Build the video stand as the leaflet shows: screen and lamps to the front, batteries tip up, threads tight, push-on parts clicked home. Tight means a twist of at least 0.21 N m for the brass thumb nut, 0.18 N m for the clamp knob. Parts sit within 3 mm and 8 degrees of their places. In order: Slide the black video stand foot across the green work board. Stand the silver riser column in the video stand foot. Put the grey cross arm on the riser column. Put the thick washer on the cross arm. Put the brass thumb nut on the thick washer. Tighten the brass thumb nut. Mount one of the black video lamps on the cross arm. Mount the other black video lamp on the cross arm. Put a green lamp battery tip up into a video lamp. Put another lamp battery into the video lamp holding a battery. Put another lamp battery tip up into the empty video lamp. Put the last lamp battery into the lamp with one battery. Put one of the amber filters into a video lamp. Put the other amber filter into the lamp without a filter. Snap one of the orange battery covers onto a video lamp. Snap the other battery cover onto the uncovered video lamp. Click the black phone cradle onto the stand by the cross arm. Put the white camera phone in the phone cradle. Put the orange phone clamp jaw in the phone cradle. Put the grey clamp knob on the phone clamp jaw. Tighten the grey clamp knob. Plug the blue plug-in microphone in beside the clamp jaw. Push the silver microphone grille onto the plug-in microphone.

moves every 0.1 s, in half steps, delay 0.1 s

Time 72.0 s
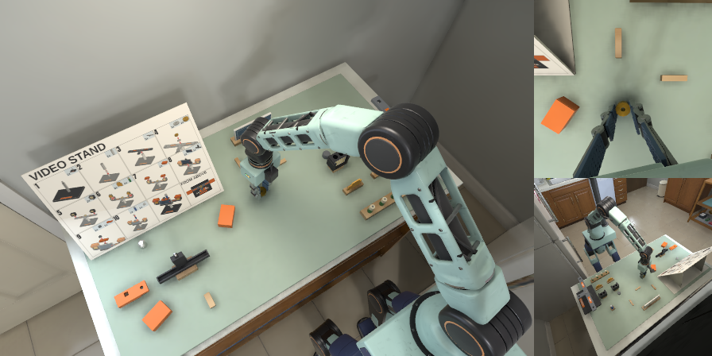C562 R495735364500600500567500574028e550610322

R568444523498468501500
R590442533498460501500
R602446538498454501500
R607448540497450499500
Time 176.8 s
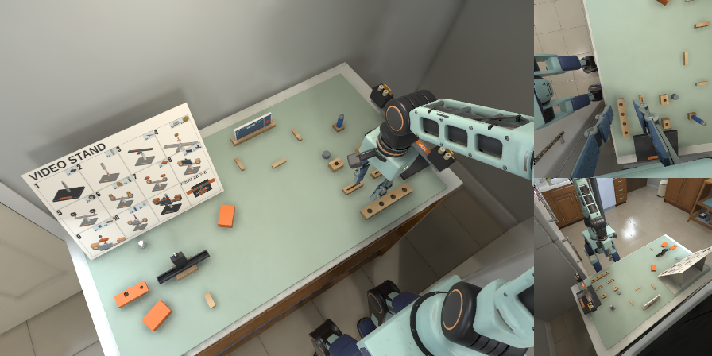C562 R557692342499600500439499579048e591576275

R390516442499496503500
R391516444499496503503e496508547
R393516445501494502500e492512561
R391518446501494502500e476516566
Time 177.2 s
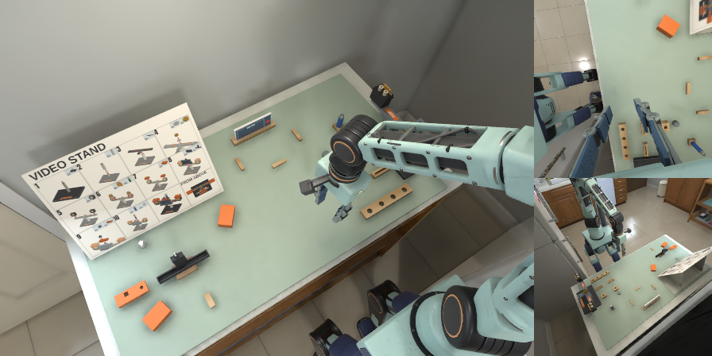C562 R531696328500600500436500577051e589577286

R391520444499494503500
R391520444499494503504
R393522445499494503500
R390524442501494502500
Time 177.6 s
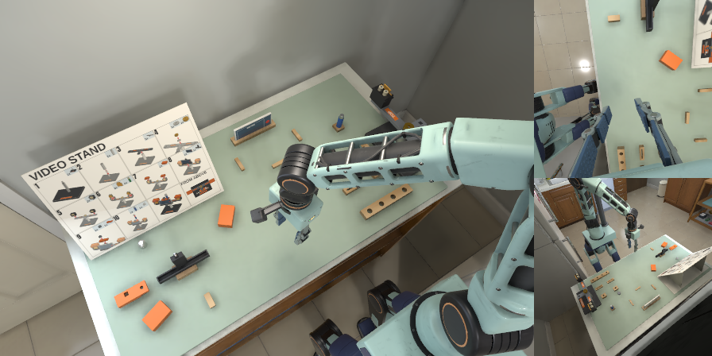C562 R510699317500600500433500574055e581581297

R392524443501494502500
R395524445501496502504
R393526445501496502500
R392528443501494502500
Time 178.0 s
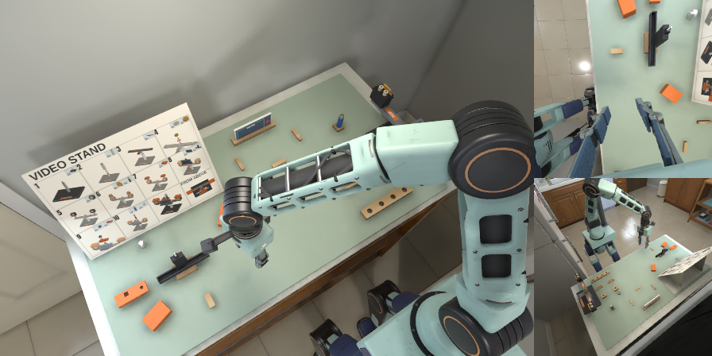C562 R486705304500600500430500571059e562590305

R397528446501494502500
R396530446499494503500
R394534447499494503500
R396536446501494502500e413574477
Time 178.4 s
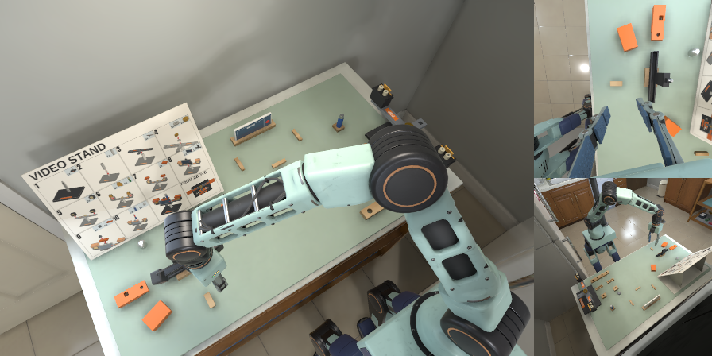C562 R463711292501600499426501568059e541603305

R398538448e417580469
R401544449501496502500
R411550454501494502500
R424550463
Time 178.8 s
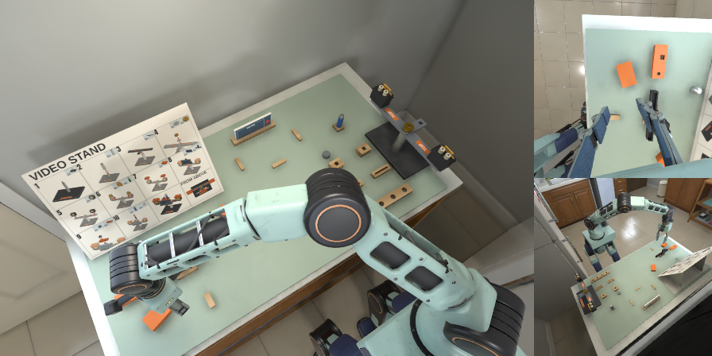C562 R441720280502600499424502565059e521622297

R452544479501498504500
R476534491501498504500
R489518499
hold
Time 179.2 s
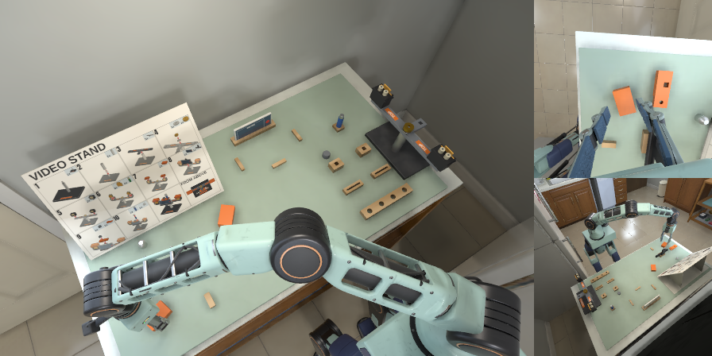C562 R429730274501600500423501563059e512636289

hold
hold
hold
hold
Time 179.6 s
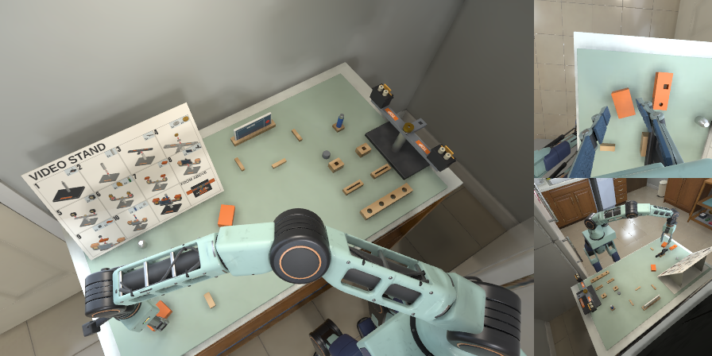C562 R429730274500600500422500563059e512636290

hold
R498510501
R498520501
R498528501
R501530502
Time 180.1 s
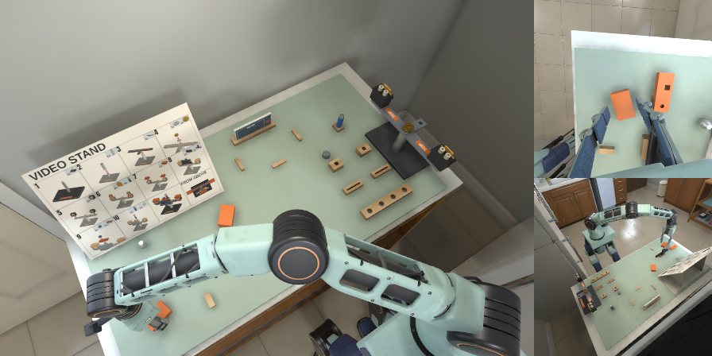C562 R428734274500600500422500563059e511638290

R501528502
R500522500
R499514498
hold
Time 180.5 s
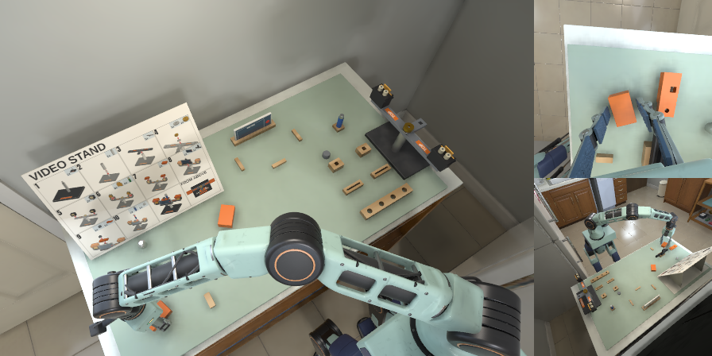C562 R429739274500600500422500563059e510640290

hold
R500498500500500500460
R500498500500500500460
R500500500498500501460
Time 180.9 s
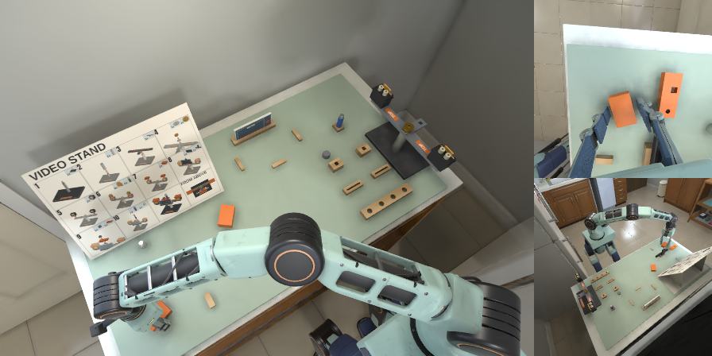C562 R429739274500600500422500563054e510640290

R500500500498500501460
R500500500500500500490
R500502500500500500490
R500500500500500500490
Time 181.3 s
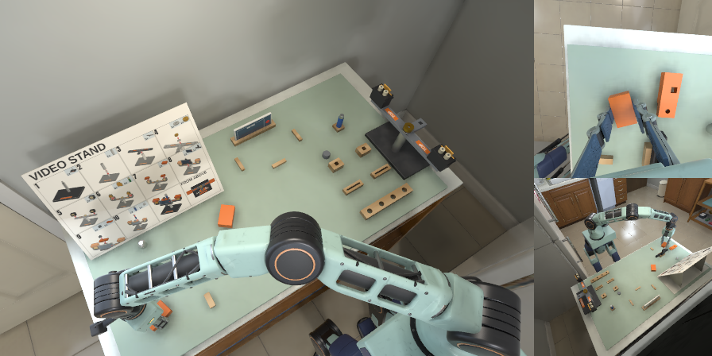C562 R428739274500600499422500563040e510640290

hold
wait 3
R505486503
R513470507500502500500
R533452519500510500500
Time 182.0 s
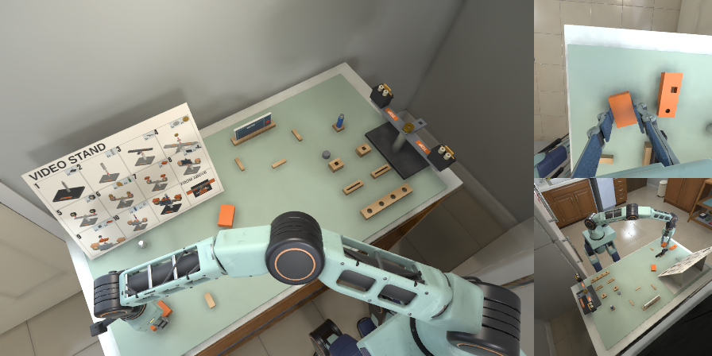C562 R429737274500600499423500563040e512637291

R558444530500518500500
R578444543500522500500
R593446549499526498500e573412547
R598450553499528496500
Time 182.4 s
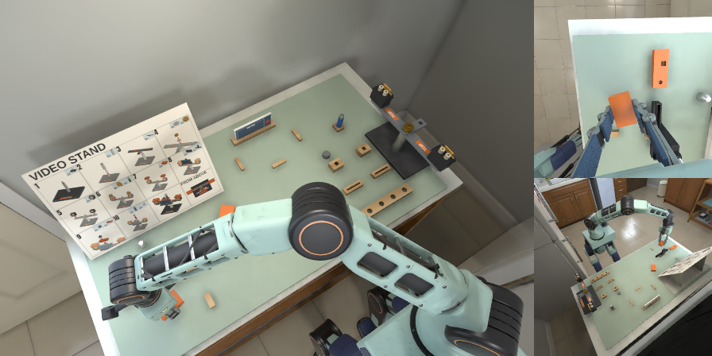C562 R440727280499600500430499572040e521622297

R601456555497530497500
R602460552497530499500
R604460554499530498500
R602464552499528496500
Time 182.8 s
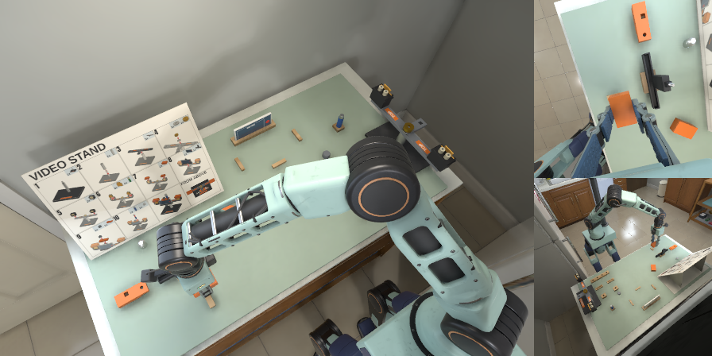C562 R463717292498600499448500586040e540604304

R603466556499530496500
R603466556499530498500
R606466557499530498500
R605468555499530498500
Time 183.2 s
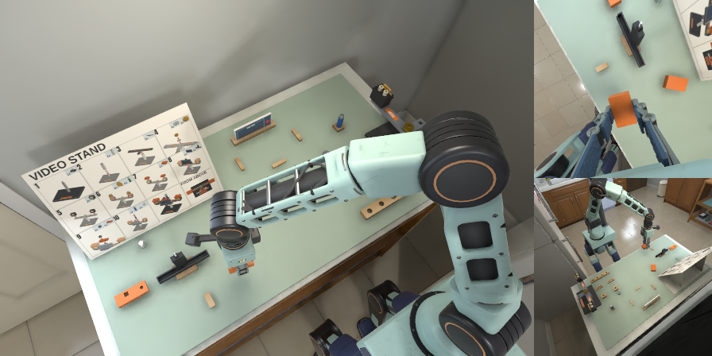C562 R488708305498600499471500596040e564587300

R603470556499530498500
R603472556499530498500
R603472556499530498500
R603474556499530498500
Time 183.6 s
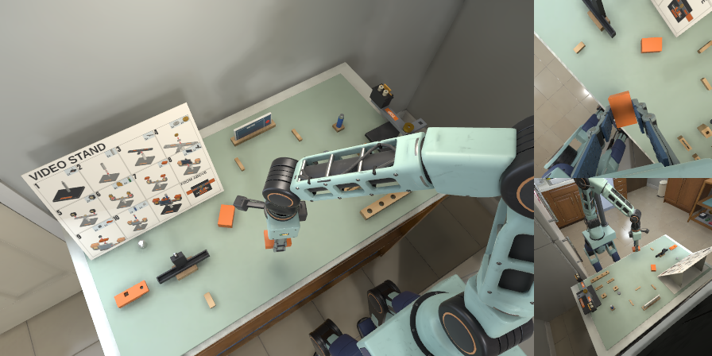C562 R511702318498600499494500600040e580579290

R603474556499530496500
R605476555499530496500
R608476557499530498500
R608478557500530500500
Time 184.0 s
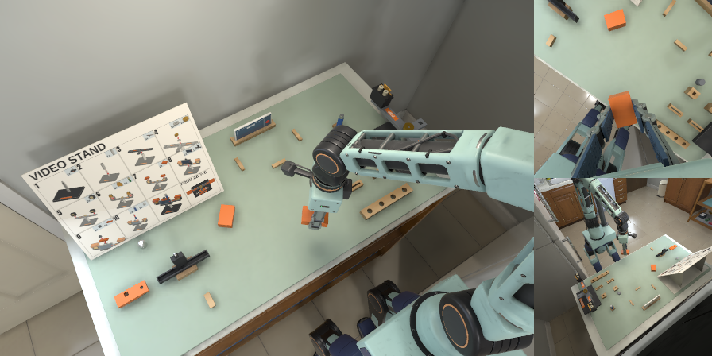C562 R531697328498600499515501599040e586577281

R605478555499530498500
R605480555499530496500
R606482557499530498500
R608482559499530498500
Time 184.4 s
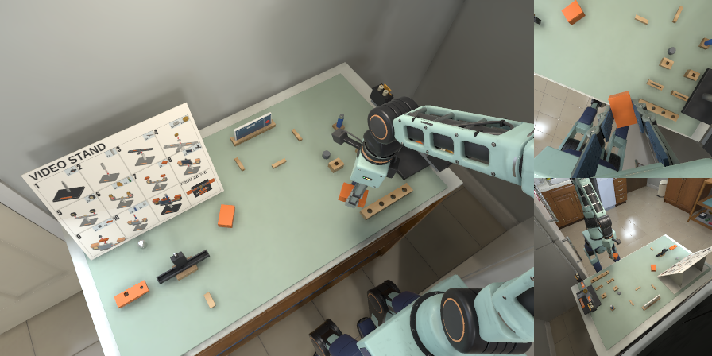C562 R554692341498600498537502593040e590576275

R608482557501530497500
R608486557501530497500
R605488555499530498500
R608490559499532498500
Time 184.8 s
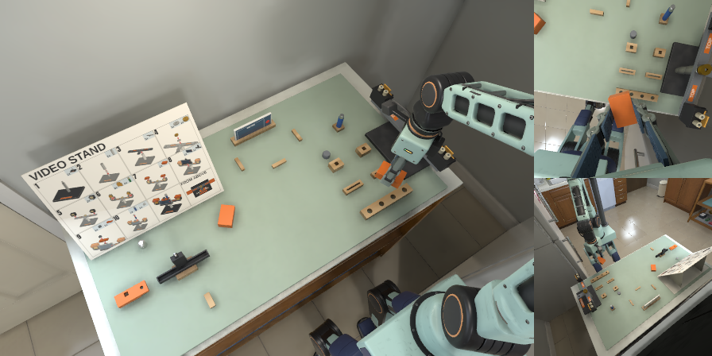C562 R581688355497600499560503580040e594576280

R608494559499532498500e533510544
R605498555499530498500
R605502555501530497500
R593514551501528497500
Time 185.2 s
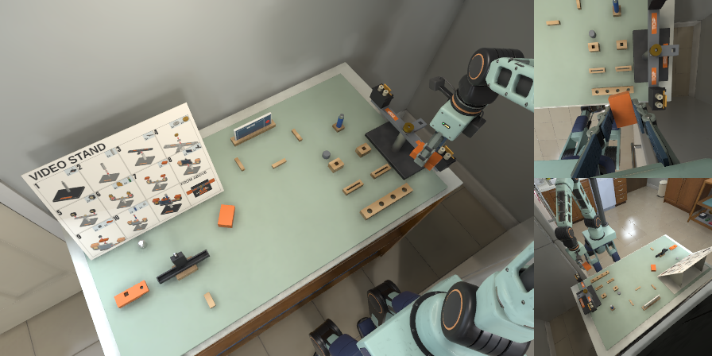C562 R605687367497600498577504563040e602579291

R580524542499524498500
R551530528502514499500
R523530514502506499500
R505518503
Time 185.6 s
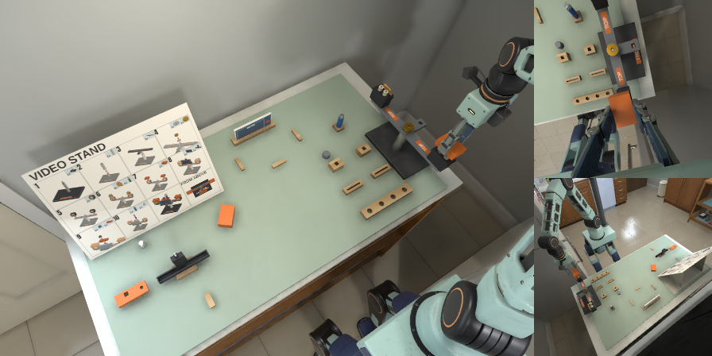C562 R619692375497600498586504552040e607582299

hold
hold
hold
hold
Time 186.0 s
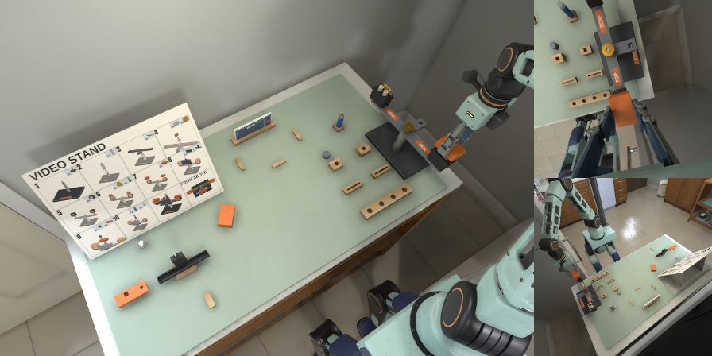C562 R620694375498600499586503551040e607583300

R494506502501500489500
R490512501500500479500
R488514502499500477500
R492512502500500481500
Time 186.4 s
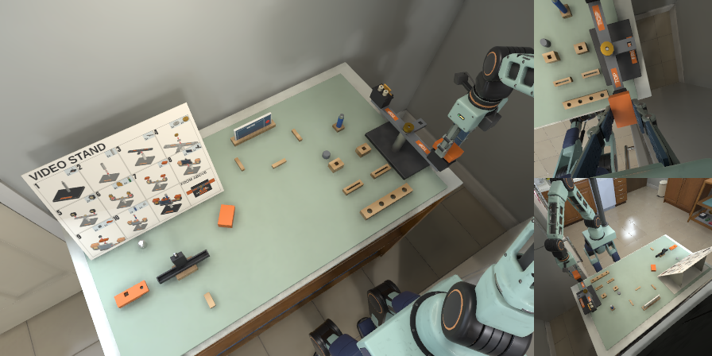C562 R618696375507600498586495551040e605583300

R496512499
R497512499
R504508499500500500500
R510502499
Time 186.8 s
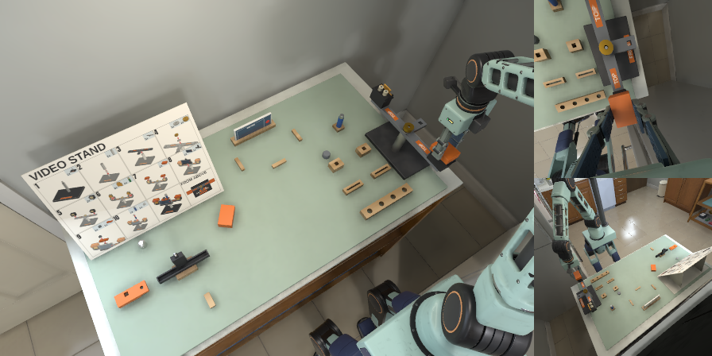C562 R618698375514599498585489551040e602583302

R510500499500500508500
R508504498501500516500
R506506500500500521500
R504506501500500519500
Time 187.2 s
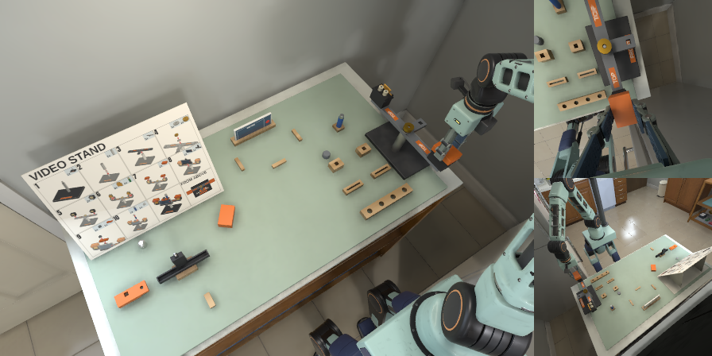C562 R620699375503600499586498551040e606584302

R501506502499500511500
R497508499
R498506501
R498506501
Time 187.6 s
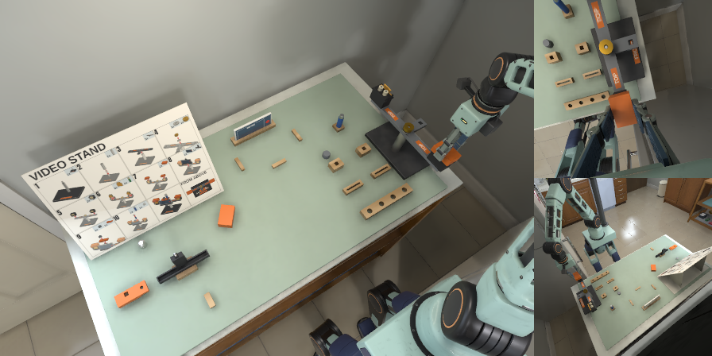C562 R620700375499600499586502551040e608584302

R498506501500500500500
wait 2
R498510501
R498514501
R498520501
R498524501
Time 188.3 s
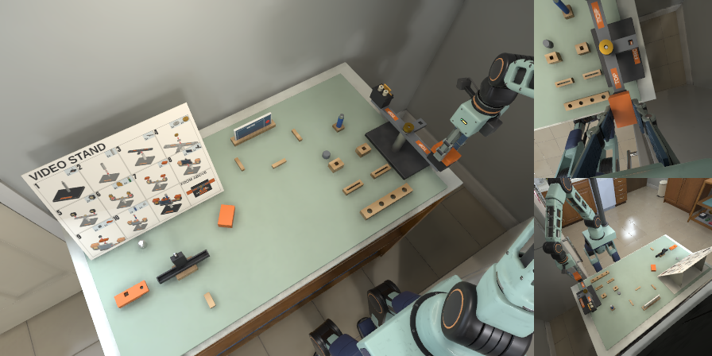C562 R620700375499600499586502551040e608584302

hold
hold
R498514501
R498506501
R498504501
